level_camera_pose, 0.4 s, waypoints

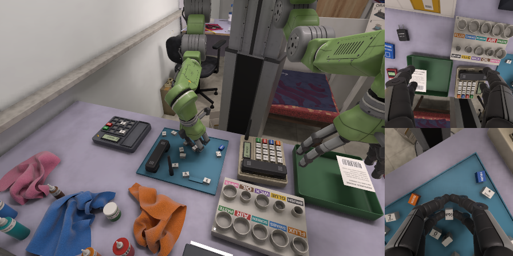R 8 549 506, 19 97 18, 68 0 -73, 0, tips 18 -4 147, 18 8 146, -18 15 146, -18 -14 146. L 324 362 270, 0 100 0, -98 0 22, 126, tips 18 74 147, 18 -74 147, -18 -74 147, -18 74 147. Base. Camera 579, -2 68 74, 100 3 0
R502637376519597518568500427000t500500500i500500500m500500500r500500500 L581591317500600500402500522126t500500500i500500500m500500500r500500500 B500500500

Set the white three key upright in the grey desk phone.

R491629379515597522583500444000t500504498i500495498m500496499r500504499
